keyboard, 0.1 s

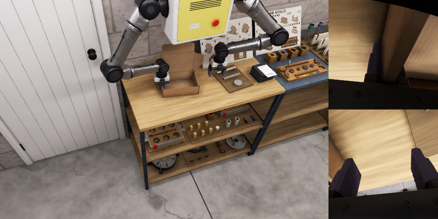R 349 1042 1243, 0 100 0, 99 0 15, 78. L -4 1125 1196, 0 100 0, 99 0 14, 9. Base. Camera 1153, 1 75 66, 100 -1 0

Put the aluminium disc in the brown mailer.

R> d26 f3 w3 q1 z3 L> x9
